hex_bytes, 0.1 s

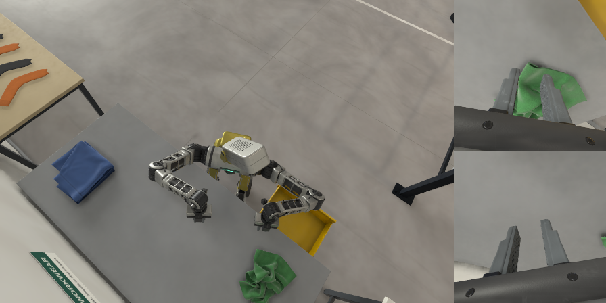R -66 1195 187, -3 97 -24, 100 3 0, 28. L 252 1254 155, -3 97 -26, 99 0 -14, 28. Base. Camera 2217, 5 91 42, 100 -6 0

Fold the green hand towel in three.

800800800800800800BEE800800800800800800BF8800800826
